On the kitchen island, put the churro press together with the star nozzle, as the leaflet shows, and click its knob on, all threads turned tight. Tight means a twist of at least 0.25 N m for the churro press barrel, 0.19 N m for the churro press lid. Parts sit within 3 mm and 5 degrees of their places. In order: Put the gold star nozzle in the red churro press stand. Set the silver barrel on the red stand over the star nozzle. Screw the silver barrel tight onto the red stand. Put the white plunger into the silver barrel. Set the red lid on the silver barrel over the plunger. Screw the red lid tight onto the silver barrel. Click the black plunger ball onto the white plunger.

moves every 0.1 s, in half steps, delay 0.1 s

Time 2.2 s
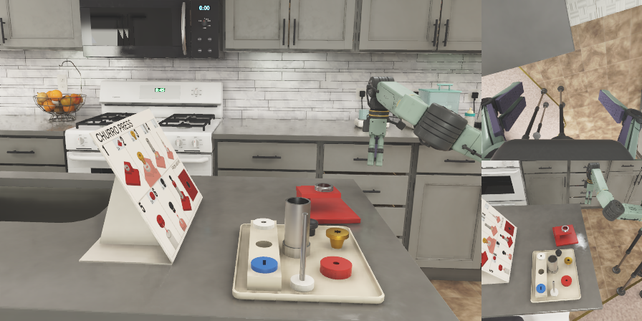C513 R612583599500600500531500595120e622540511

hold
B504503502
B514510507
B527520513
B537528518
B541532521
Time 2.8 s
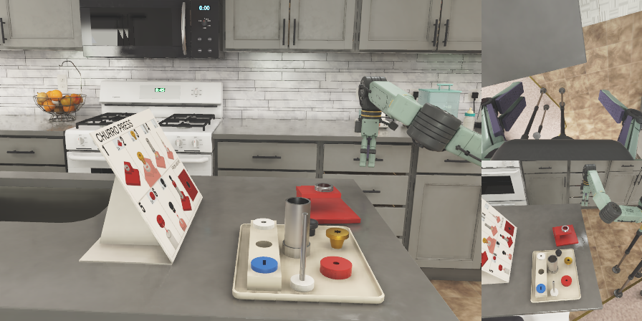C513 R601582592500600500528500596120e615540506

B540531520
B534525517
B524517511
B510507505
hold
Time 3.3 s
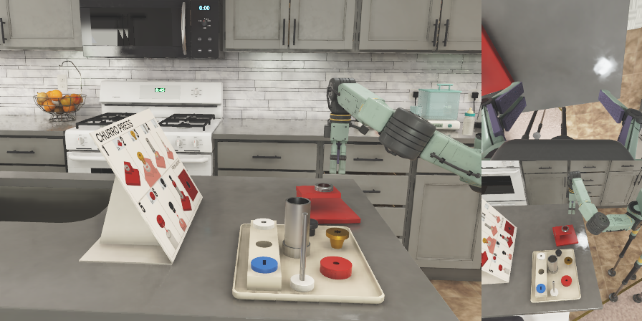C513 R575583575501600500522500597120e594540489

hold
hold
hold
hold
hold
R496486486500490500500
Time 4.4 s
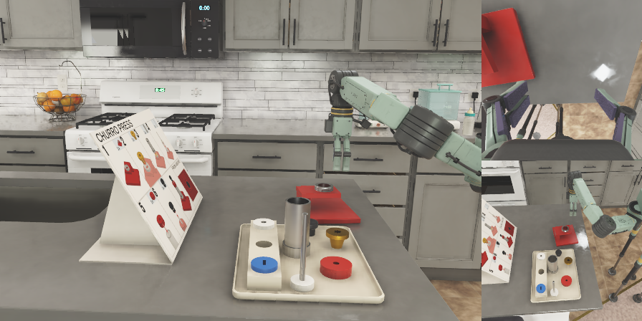C513 R573576561500600500506500600106e600538478

R476482380498480499500
R474486379500482500500e557508435
R474492379500480500500
R476496381498480499500e565496448
R474502381498480499500e568484456
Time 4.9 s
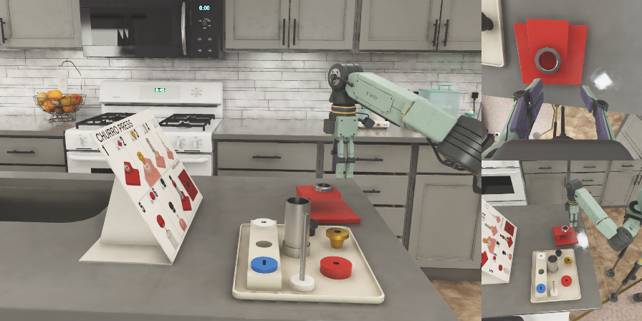C513 R566572529500600501487499599068e615542458

R475508383498480499500e557496463
R474516381498480499500e546514465
R474522379498480499500e541522468
R475524383499482502500e541510474
R476524388499482502500e542492483
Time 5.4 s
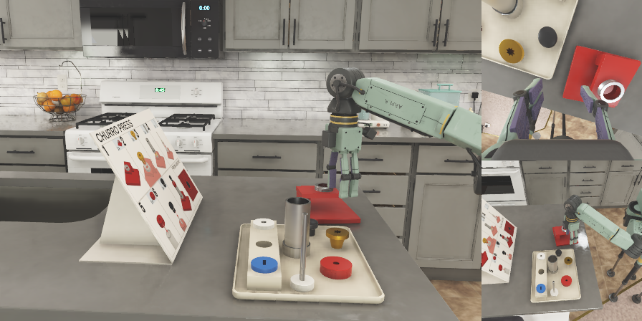C513 R559575495501600501469500595067e630543448

R478520404497484501500e529494489
R483518420497486501500e516504491
R486518442498490499500
R492516463498494499500
R496510482
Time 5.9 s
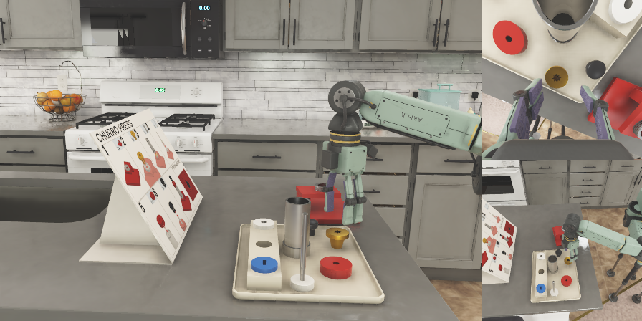C513 R554581471500600500456500590067e637544444

hold
hold
hold
hold
hold
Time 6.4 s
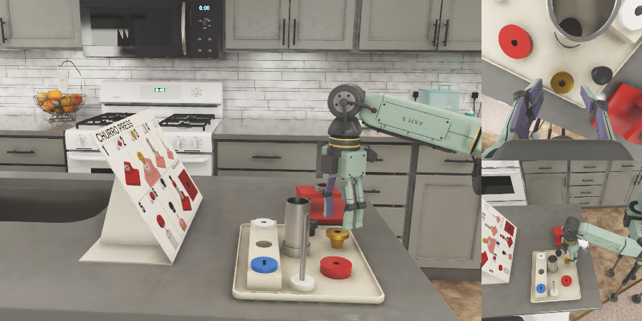C513 R554582468500600500455500589067e637544444

hold
R496516499
R492532497
R492536499502500501500
R497528501
R502516501
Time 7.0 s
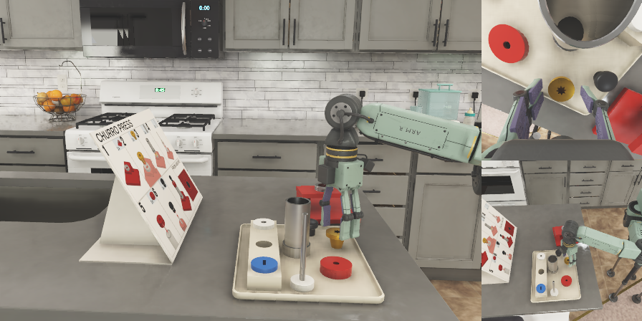C513 R552588468500600500455500589067e636547443

hold
hold
R498500499499500502479
hold
hold
hold
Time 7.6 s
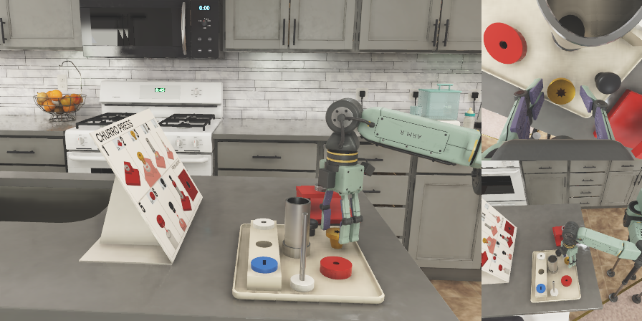C513 R552589468499600500455500589063e637548442

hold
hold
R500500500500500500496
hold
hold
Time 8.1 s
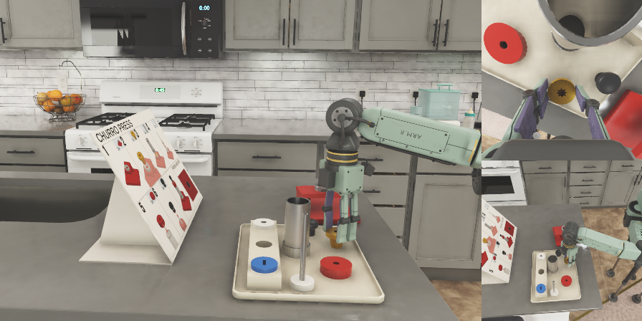C513 R552589468499600500455500589049e637548442

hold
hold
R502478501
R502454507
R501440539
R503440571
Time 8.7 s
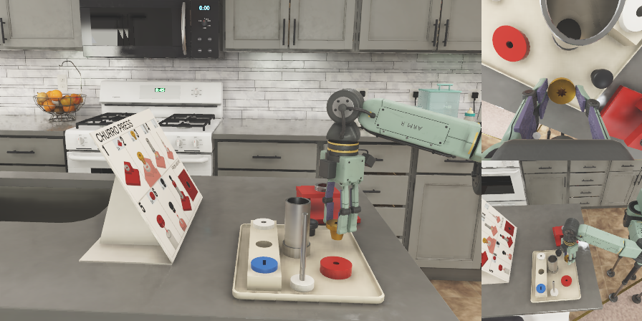C513 R553583470499600500455499589049e637546443

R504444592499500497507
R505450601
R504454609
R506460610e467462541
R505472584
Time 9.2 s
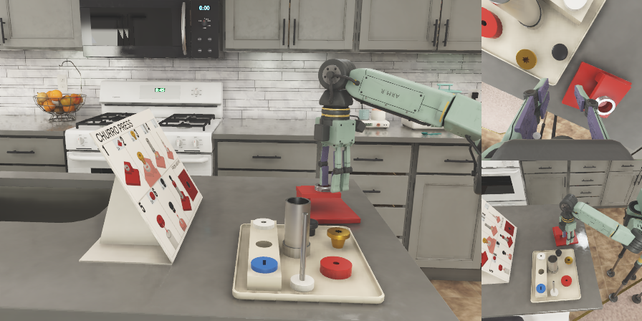C513 R554569497500600499455501589046e629536452

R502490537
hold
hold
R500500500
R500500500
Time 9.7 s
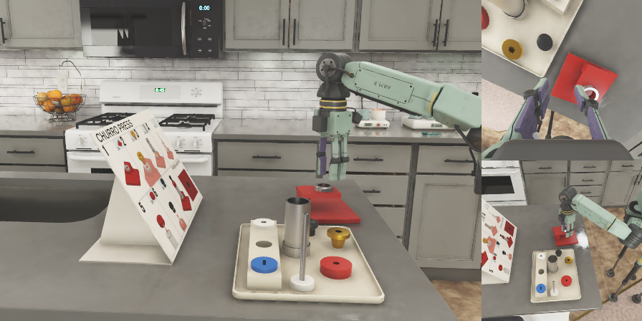C513 R554566504500600500455500589046e625532456

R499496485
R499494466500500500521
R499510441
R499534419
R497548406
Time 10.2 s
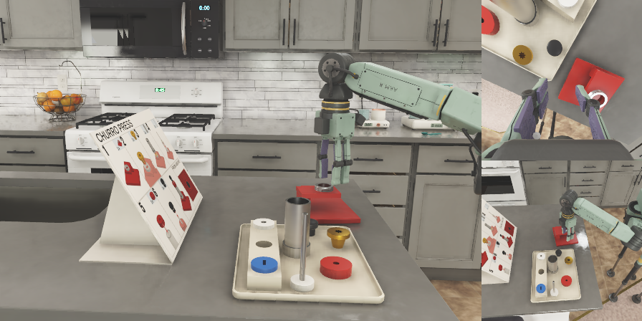C513 R554568495500600500455500589054e628534453

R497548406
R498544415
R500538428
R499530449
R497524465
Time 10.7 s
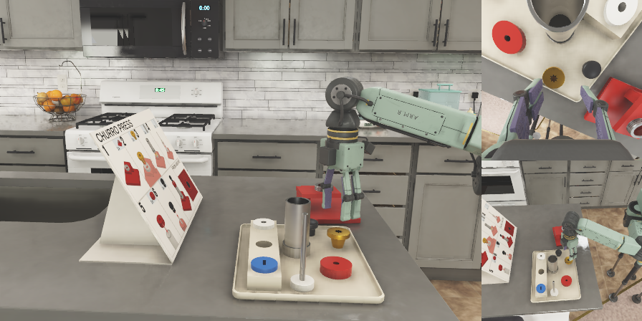C513 R554580472500600500455500589067e635543445

R498514482
R500506494
hold
hold
hold
hold
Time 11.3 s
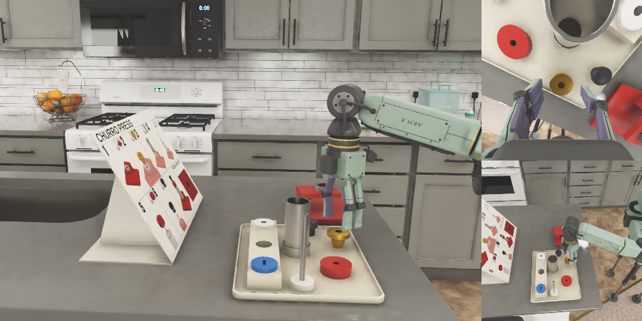C513 R553582469500600500455500589067e636545444

hold
R500514500
R500530500502500501500
R501534498e509512493
R500526500
R500514500
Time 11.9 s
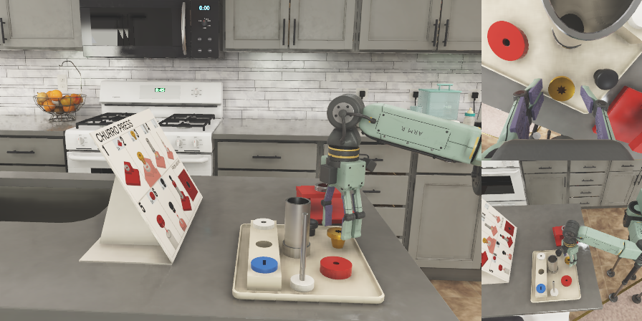C513 R553588469500600501455500589067e637548442

hold
hold
R500500500499500502478
hold
hold
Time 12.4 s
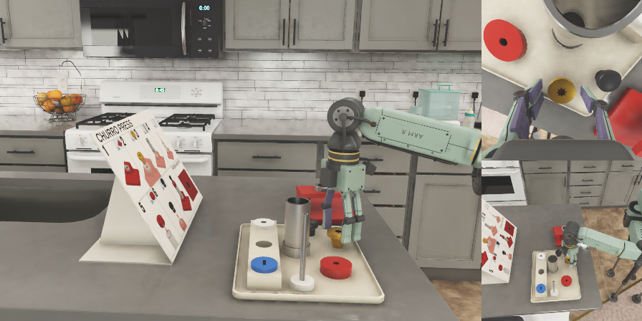C513 R553589469499600500455499589066e638548442

hold
hold
hold
hold
R500500500500500500495
hold
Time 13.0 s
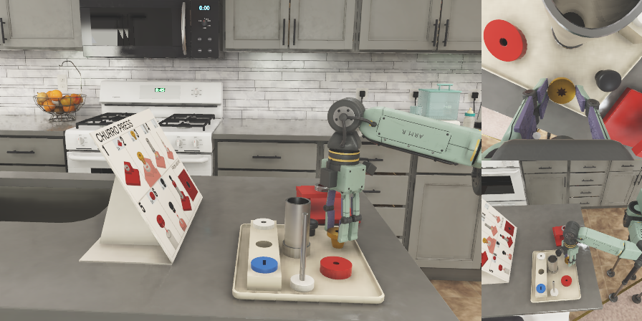C513 R553589469499600500455499589049e638548442

hold
hold
hold
R499478502
R499456508
R502442537
